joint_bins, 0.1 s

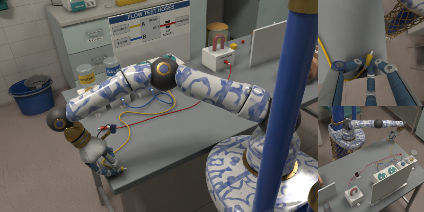R joints -36 70 53 59 -41 100 -69, 315 414 19, -25 -43 -87, -86 50 0, 5, tips 0 -22 145, 6 1 147, -3 1 145. Torso joints 500. Base. Camera -355 570 720, 74 -37 -57, -48 -87 -6

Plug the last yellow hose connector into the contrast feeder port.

134 124 131 132 131 130 134 55 128 125 131 131 130 133 125 130 133 129 128 128 128
